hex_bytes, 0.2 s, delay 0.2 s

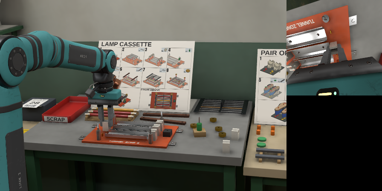R -156 556 1570, 0 100 0, -96 0 27, 21. Camera 598, -1 28 96, 100 4 0

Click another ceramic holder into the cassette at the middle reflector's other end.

7FD80B7D9800800800FF6
